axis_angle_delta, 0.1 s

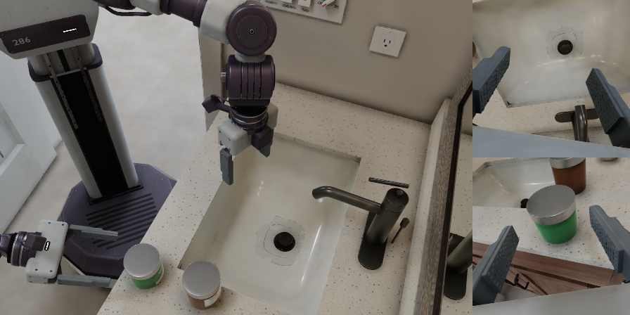R 609 -11 74, 35 89 -30, 93 -36 0, 85. L 568 297 173, 0 0 -100, -35 94 0, 92. Camera 1038 75 854, -57 24 -79, 39 92 0

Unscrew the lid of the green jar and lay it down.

right position: 0.9 2.2 -2.1; rotation: -0.92 0.38 -0.08 0.5; gripper: 8.5
left position: 0.0 0.0 0.0
